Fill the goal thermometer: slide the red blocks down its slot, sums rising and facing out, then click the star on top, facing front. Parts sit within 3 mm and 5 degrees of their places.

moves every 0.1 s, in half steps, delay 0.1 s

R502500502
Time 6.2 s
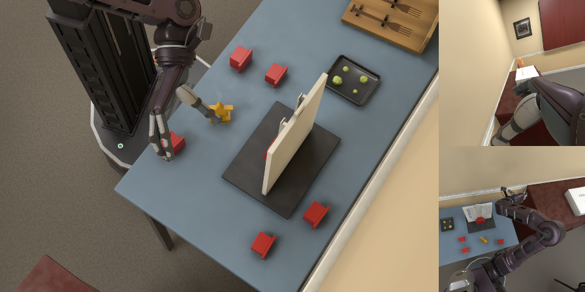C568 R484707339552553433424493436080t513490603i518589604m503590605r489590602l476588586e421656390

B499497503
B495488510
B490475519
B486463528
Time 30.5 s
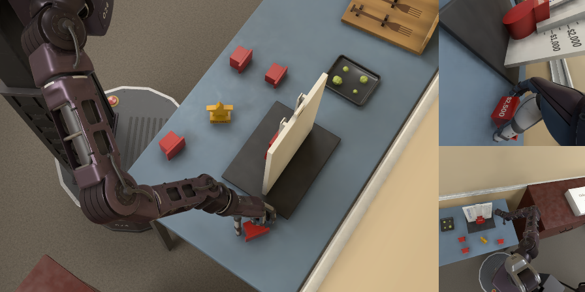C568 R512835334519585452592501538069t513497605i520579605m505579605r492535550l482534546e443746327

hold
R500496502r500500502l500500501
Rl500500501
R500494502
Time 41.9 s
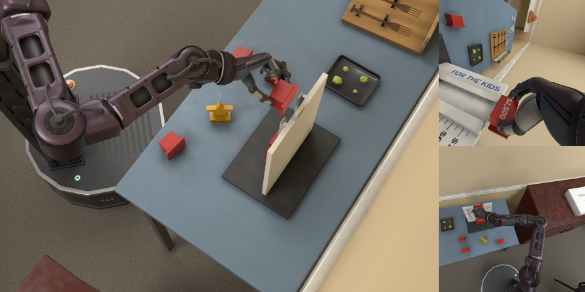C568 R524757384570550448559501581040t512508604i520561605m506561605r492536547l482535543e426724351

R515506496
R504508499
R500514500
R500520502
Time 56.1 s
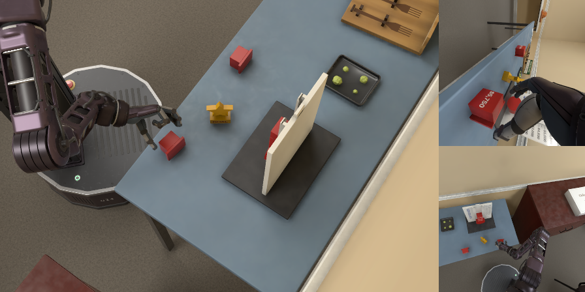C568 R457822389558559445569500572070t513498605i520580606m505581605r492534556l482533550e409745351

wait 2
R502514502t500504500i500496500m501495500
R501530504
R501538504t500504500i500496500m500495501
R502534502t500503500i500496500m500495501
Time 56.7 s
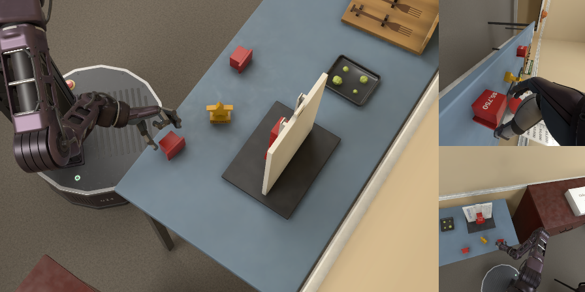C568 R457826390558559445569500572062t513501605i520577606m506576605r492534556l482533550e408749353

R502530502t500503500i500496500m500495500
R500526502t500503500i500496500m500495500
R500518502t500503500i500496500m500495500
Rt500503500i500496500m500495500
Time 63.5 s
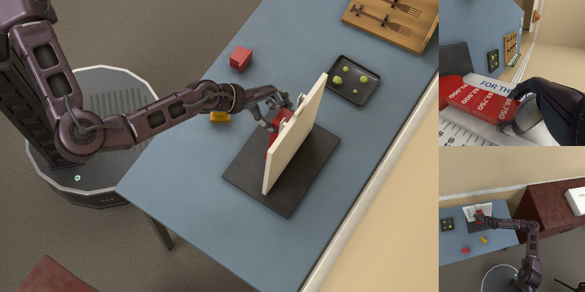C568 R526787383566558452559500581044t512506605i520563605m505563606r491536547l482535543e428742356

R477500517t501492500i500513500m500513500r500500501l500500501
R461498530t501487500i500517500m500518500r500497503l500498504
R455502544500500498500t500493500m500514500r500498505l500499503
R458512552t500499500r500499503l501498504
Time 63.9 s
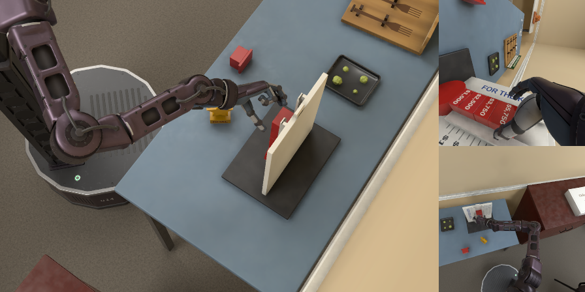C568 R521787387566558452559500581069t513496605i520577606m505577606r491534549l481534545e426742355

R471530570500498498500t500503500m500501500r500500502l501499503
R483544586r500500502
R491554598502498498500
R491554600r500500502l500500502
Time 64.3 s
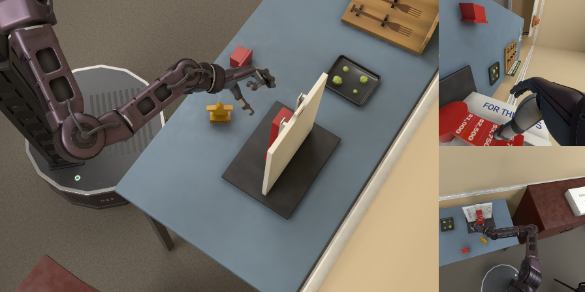C568 R515796404567558453558498581070t513498605i520581605m506581606r492533553l482533549e426755361

R489554599500498498500r500500502
R485552601500498498500
R482552603r500500501
R480548602
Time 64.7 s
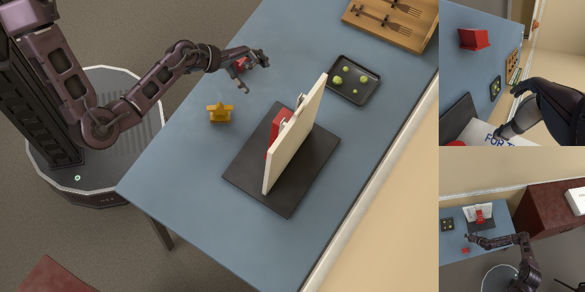C568 R513806424568557454558497582070t513498605i520581605m506581606r492533555l482533550e427771375

R475552599
R471552597500498502500e497550572
R466554590499498504500e496542568
R468552580499498504500
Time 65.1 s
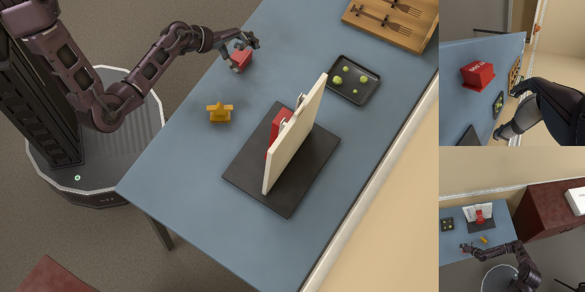C568 R507817443568558454557498582070t513498605i520581605m506581606r492533555l482533550e427781390

R473544561499498504500
R480532541499500504500
R489516521
R495506509
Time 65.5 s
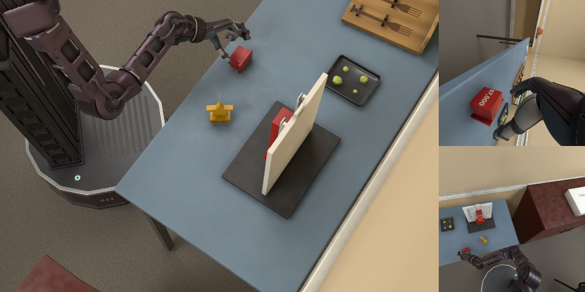C568 R503824452566559454557500582070t513498605i520581605m506581606r492533555l482533550e425786398

hold
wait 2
R500514500t500504500i500495500m500496500
R502528500500498500500
R500534500i500495500m500496500
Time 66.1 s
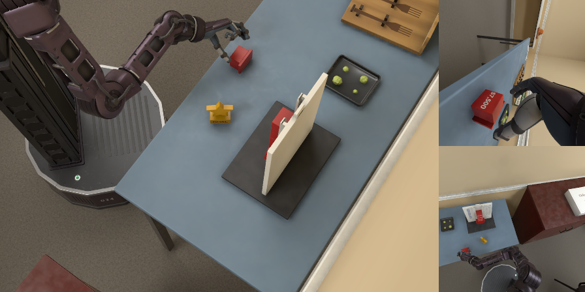C568 R503826452566560454557500582066t513500605i520578605m505579606r492533555l482533550e424786398

R500532502t500503500i500495500m500496500
R500528502t500503500i500495500m500495500
R500524502t500503500i500495500m500495500
R500516502t500503500i500495500m500495500
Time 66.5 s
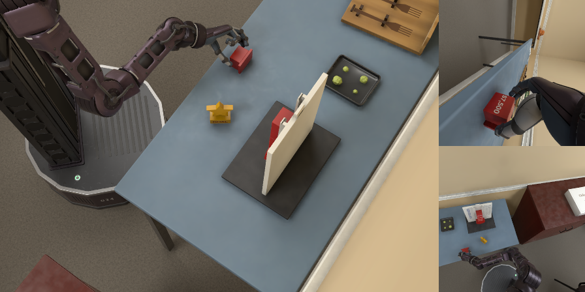C568 R503832452567560455556500583056t513504605i520572605m505573606r492533555l482533550e423787400

Rt500503500i500495500m500495500
R498500502t500503500i500495500m500495500
Rt500503500i500495500m500494500
Rt500503500i500495500m500494500
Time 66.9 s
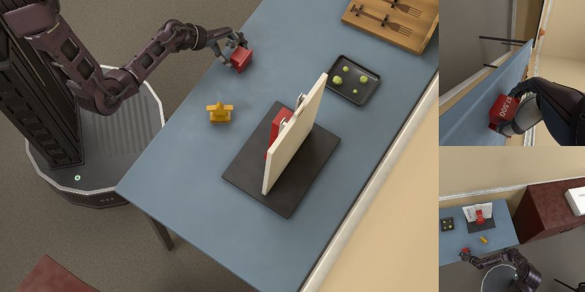C568 R503834452567560455556500583047t513507605i520566605m505567606r492533555l482533550e423787401

Rt500504500i500495500m500494500
Rt500500499i500499500m500499499
Rt500510499i500496499m500496498l501500499
Rt501520497i499492498m500492497r500500498l501500498
Rt501526496i499489498m499489497
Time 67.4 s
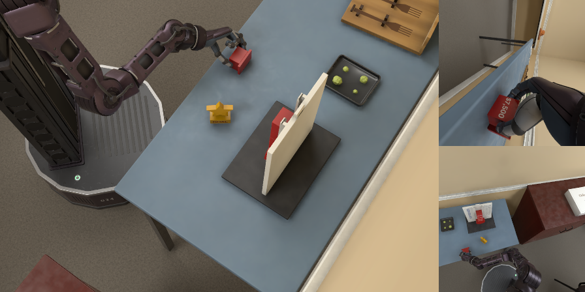C568 R503834452567560455556500583042t513508604i520563605m505563605r492533555l482533550e423787401

Rt501524496m499489497r500500497l501500498
R500496502t501526495i499486497m499486496l501500498
R500474502m500486496r500500498
R500448500r500500498l500500498
R504426488
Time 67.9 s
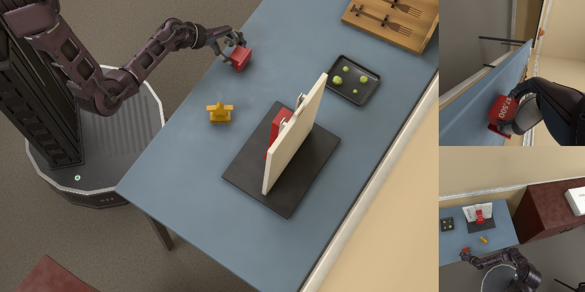C568 R503829452567560455556500583040t513509604i520562605m505562605r492533551l483533547e424787399

R510420475t502526495i499487497r500500498l500500498e523472455
R520418450500498500500
R525420429
R529420417502498500500r500501499l500501499
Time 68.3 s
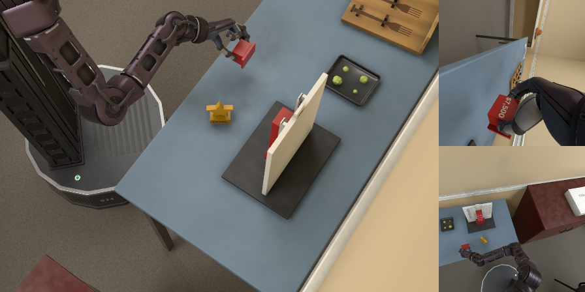C568 R506813443567560456555500583040t513509605i520562605m506562605r492533549l482533545e428779387

R527418417502498500500
R525416419
R520418420
R518416420r500501499l500501499
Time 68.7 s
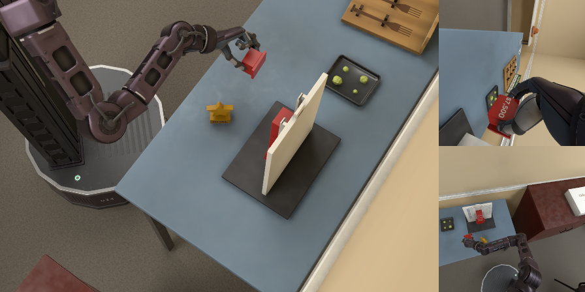C568 R511799428567561457554499584040t513509605i520562605m506562605r492534549l482534544e430770375

R516414422
R514410423498502500500
R510410423
R506408424498502500500r499501499
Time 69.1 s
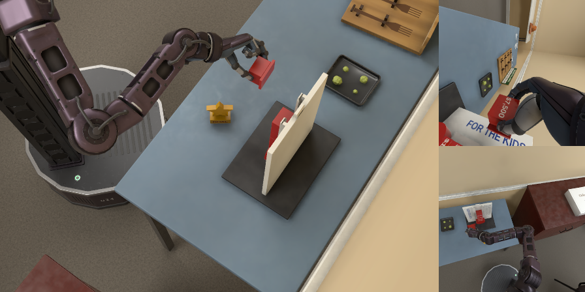C568 R515779410567560456555500584040t513509605i520562605m506562605r492535548l482535543e430749360

R499408427498504500500
R497408427
R501414429498504500500
R514434437
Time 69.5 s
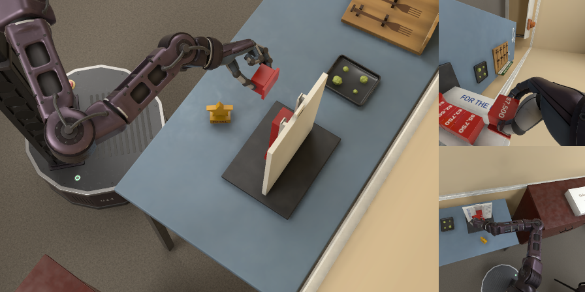C568 R515761395566560454557500582040t513509605i520562605m506562605r491536547l482535543e424731351

R528458448
R539480457
R541494468
R527500482
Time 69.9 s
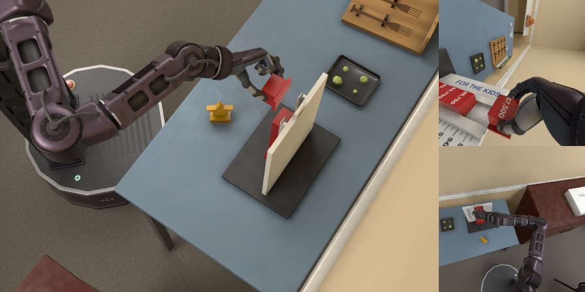C568 R520756386566560454557500582040t513509605i520562605m506562605r491536547l482535543e424727350

R511500496500502498500
hold
hold
hold
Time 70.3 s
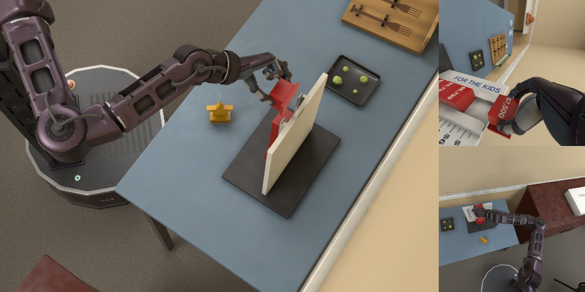C568 R523756384566559454558500582040t513509605i520562605m506562605r491536547l482535543e425729351

hold
R509500497498502500500
R519502493498504498500
R519506493
R511508496
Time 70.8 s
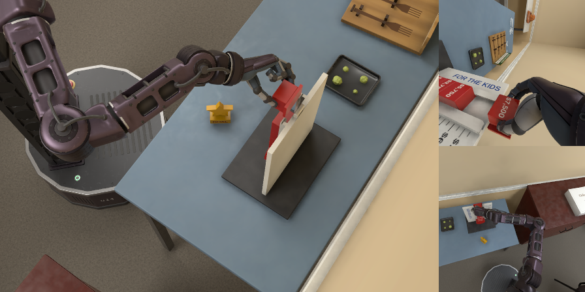C568 R525756383565559452559500581040t513509605i520562605m506562605r491536547l482535543e426730352

R502510498
R500514502
R498520502
R500526502
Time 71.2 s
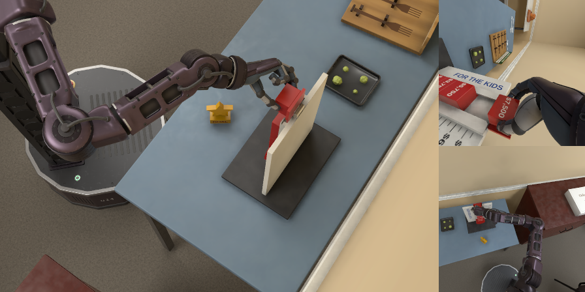C568 R526760383565559452559500581040t513509605i520562605m506562605r491536547l482535543e427732352

R500538502
R500548502
R498554502
R497552504
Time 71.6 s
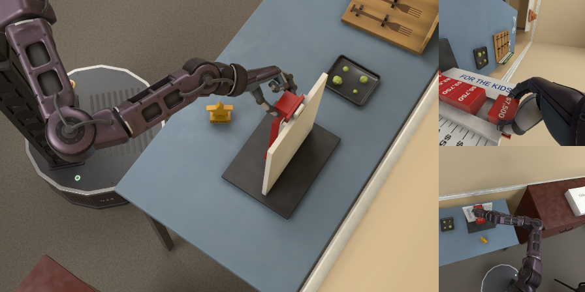C568 R526769382565559452559500581040t513509605i520562605m506562605r491536547l482535543e427736353

R497540504
R500526502t503526495i498487497m499488497r500501500
R500512502
hold
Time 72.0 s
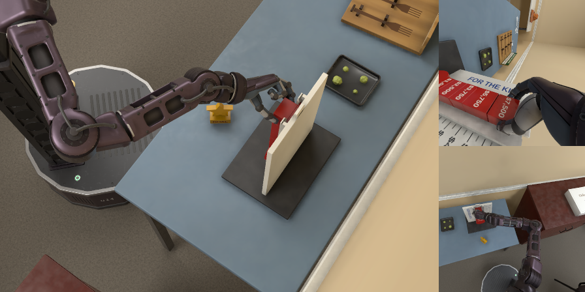C568 R526775383566558452559500581040t513509605i520562605m505562606r491536547l482535543e427739354

hold
R498500502t501513499i499493499m500494499
R497500504t499500500i501500500m501500500
Rt500498500i500502500m500502500
R493498505t500496500i500504500m500504500
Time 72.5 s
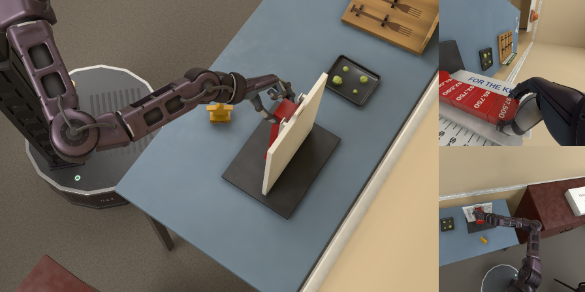C568 R526775383565558452559500581044t513507605i520564605m506564606r491536547l482535543e426739354

R479498517t501495500i500509500m500509500r500500501l500500501
R464500527t500497500i500507500m500508499r500498505l500499503
R456506534500496500500t500501500m500505499r500499503
R456518536500492500500t499503500r500498505l501498504
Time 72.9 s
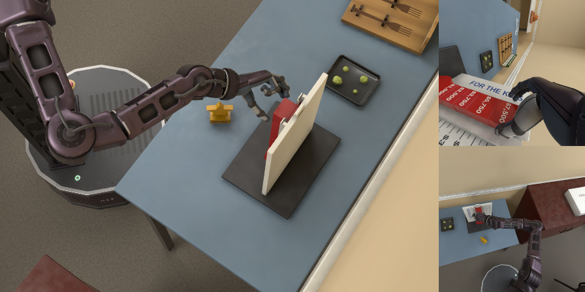C568 R520775387566558453559500581055t513504605i520571605m505572605r491535551l481534546e424738353

R460542536500482500500r500499504l501499503
R460566536500472500500t500502500r500499504l501499503
R456578538500466500500m500499500r500500502
R450582539500464498500t500501500
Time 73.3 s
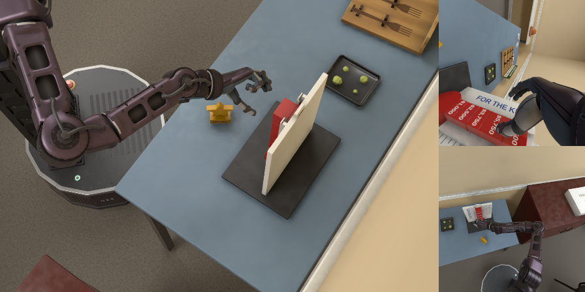C568 R514785393572558462547500588053t513506605i520571605m505572605r492534555l482533549e421739352

R443582540500464498500r500500501l500500501
R438578537500464500500
R430574536500466500500
R426568533500468500500
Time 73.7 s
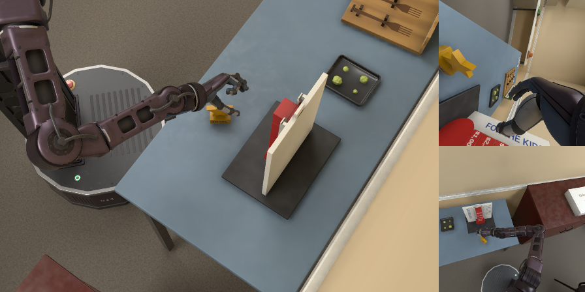C568 R500803402580558484521499598052t513507605i520571605m505571605r492534556l482533550e413746352

R426562531498472500500
R431556530498474500500
R444542524498480500500
R461530516498486500500
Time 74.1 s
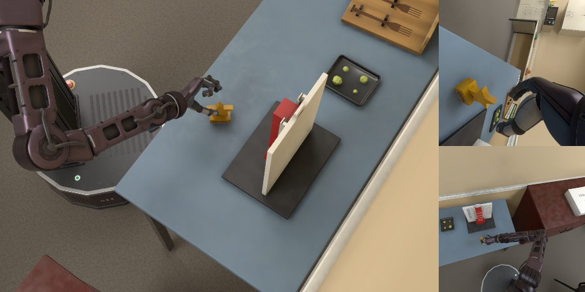C568 R486814408582557498503500600052t513507605i520571605m505571605r492534556l482533550e405752354

R480516509500492500500
hold
R500500502
hold
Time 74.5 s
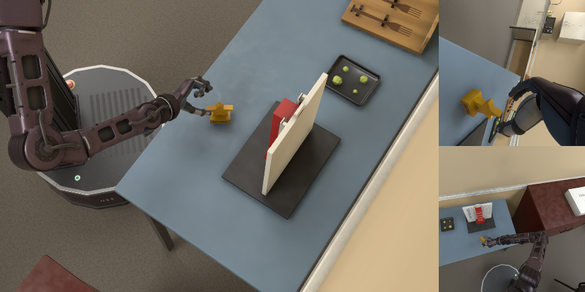C568 R484816409582557501499500600052t513507605i520571605m505571605r492534556l482533550e404753354

hold
R506514501t500504500i500495500m500495500
R510528502
R512538502t500504500i500495500m500495500
R514538502t500504500i500495500m500495500
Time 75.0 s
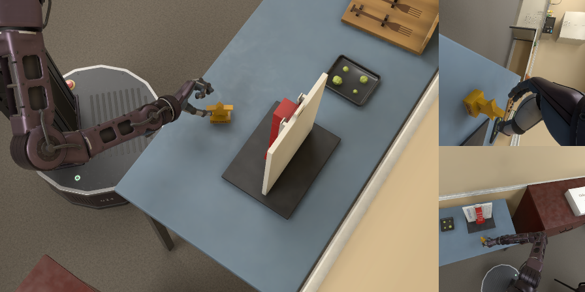C568 R485819409582557501499500600045t513510605i520567605m505567605r492534556l482533550e405756356

R516536502t500504500i500495500m500495500
R516534500498502502500t500504500i500495500m500495500
R518526501t500504500i500495500m500495500
R518518501t500504500i500495500m500495500
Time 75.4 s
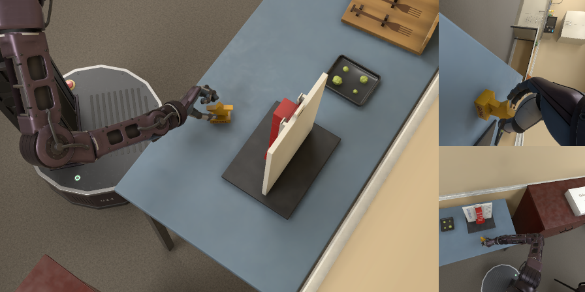C568 R488826409582557500500500600036t513514605i520562605m505562605r492534556l482533550e407760359

R512510502500500500500t500505500i500495500m500495500
Rt500505500i500495500m500495500
Rt500505500i500495500m500495500
Rt500505500i500495500m500495500
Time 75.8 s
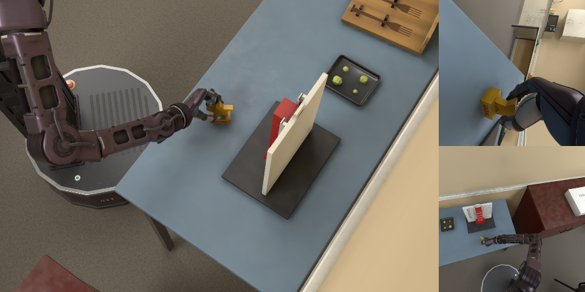C568 R490829409582557500500500600023t513520605i520555605m505555605r492534556l482533550e409762361

Rt500505500i500495500m500495500
Rt500505500i500495500m500495500
Rt500505500i500494500m500495500
Ri500494500m500495500
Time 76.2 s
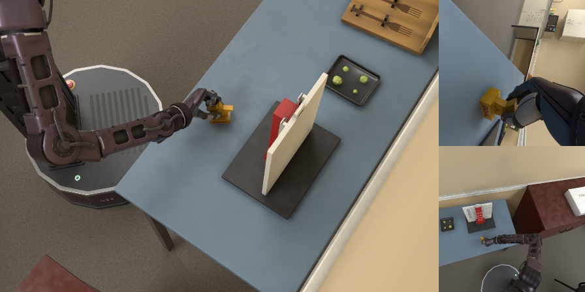C568 R490829409582557500500500600012t513525605i520550606m505550605r492534556l482533550e409762361

Rt500505499i500498499m500499499
Rt501511497i499497498m500497498r500500498l500501499
Rt501517494i499495497m499495497l501500498
Rt501517494i498493497m499493497r500500497
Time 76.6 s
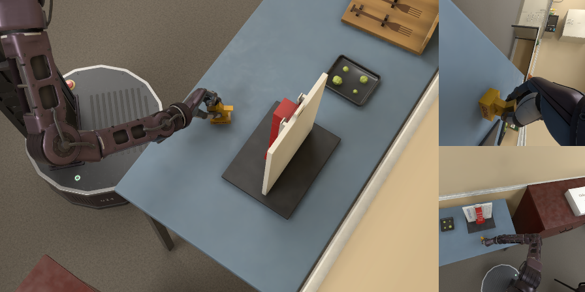C568 R490829409582557500500500600010t513526605i520549606m505549605r492534555l482533550e409762361

Ri498491497m499492497l501500498
Rm500492496r500500498l501500498
Rr500500498
R500494502m500492496r500500498l500500498
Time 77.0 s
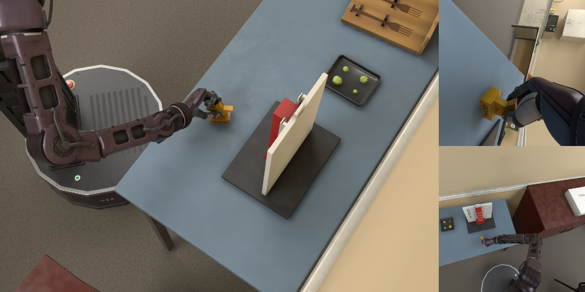C568 R490829409582557500500500600009t513527604i519549606m505548605r492534552l483533547e409762361

R500474502
R502450500r500500498l500500498
R512438502501506496500
R525436506499514492500r500501498l500501498
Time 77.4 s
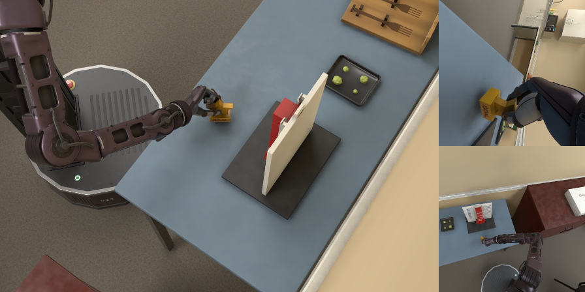C568 R490822409582557499500500600009t513527604i519548606m505548605r492533550l482533545e409757357

R553436510499528482500
R577432514500542472500
R589428514505554466500
R588422509507560465500r500501499l500501499e497602589
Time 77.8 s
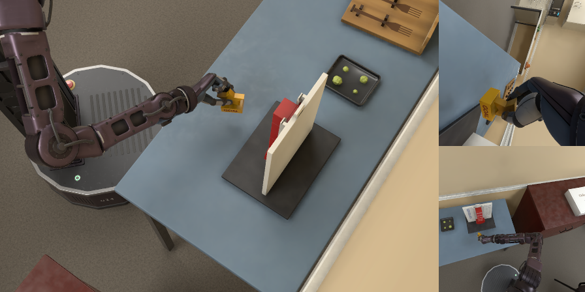C568 R502809410587545481522498597009t513527604i519548606m505548605r492534548l482534544e408766364

R582416504507564467500e510598607
R577408502509568467500e528592624
R567402498512570472500
R559398495514570476500r499501499
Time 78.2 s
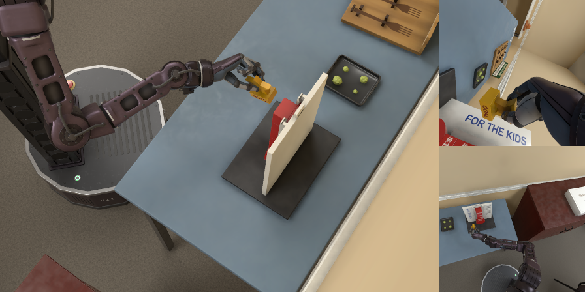C568 R518791409579529446560483578009t513527604i519548606m505548605r492535548l482535543e413784386

R552392492515572482500
R544390489514572486500
R535390485516570490500e610480612
R527394480517568495500e613456592
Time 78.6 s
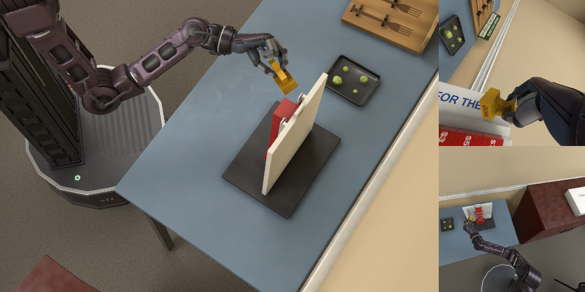C568 R526773406553528420584470545009t513527604i519548606m505548605r491536547l482535543e426788406

R519402469520568501500e613440584
R513410455525568508500e609424596
R505428442530566517500e598410598
R498444433533564525500e592390597
